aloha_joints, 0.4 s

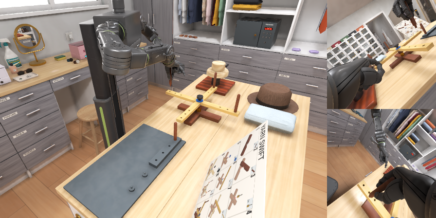R joints 86 67 -99 137 86 -42 -11, 347 -108 209, 1 6 -100, 20 98 6, 10, tips 13 28 104, 20 50 106, 5 50 105, -8 35 52, -18 33 47. L joints 2 69 -46 134 -5 -22 63, 377 141 112, 29 -35 -89, -75 49 -44, 0, tips 28 -66 79, 24 -92 102, 4 -33 54, -8 -32 49, -18 -32 46. Torso joints 839. Base. Camera 499 -1090 629, -16 83 -54, 98 18 -1
[0.043, 1.201, -0.811, 2.330, -0.095, -0.385, 1.098, 0.00, 0.028, -0.066, 0.079, 0.024, -0.092, 0.102, 0.004, -0.033, 0.054, -0.008, -0.032, 0.049, -0.018, -0.032, 0.046, 1.498, 1.161, -1.732, 2.393, 1.502, -0.737, -0.186, 0.12, 0.013, 0.028, 0.104, 0.020, 0.050, 0.106, 0.005, 0.050, 0.105, -0.008, 0.035, 0.052, -0.018, 0.033, 0.047, 0.839, 0.000, 0.000, 0.000]

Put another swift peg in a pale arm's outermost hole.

[0.040, 1.201, -0.810, 2.331, -0.098, -0.385, 1.099, 0.00, 0.028, -0.066, 0.079, 0.024, -0.093, 0.102, 0.004, -0.033, 0.054, -0.008, -0.032, 0.050, -0.018, -0.032, 0.046, 1.405, 0.921, -1.769, 2.304, 1.391, -0.691, -0.189, 0.00, 0.013, 0.031, 0.103, 0.019, 0.049, 0.105, 0.005, 0.048, 0.105, -0.008, 0.035, 0.052, -0.018, 0.033, 0.047, 0.839, 0.000, 0.000, 0.000]
